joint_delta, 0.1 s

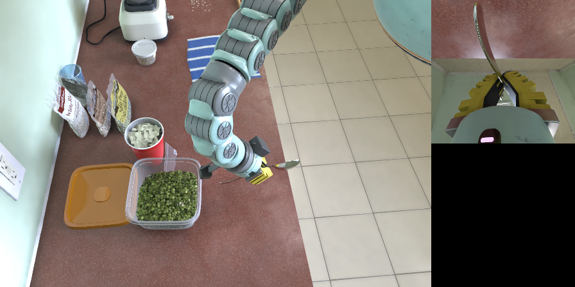R joints -71 28 -13 -3 18 -33 37, 161 358 117, -29 -49 -82, 86 -51 0, 0. Torso joints 787. Camera -25 715 802, 37 -42 -83, -76 -65 -2

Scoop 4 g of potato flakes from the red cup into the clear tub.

R498494502505493498501500 T526
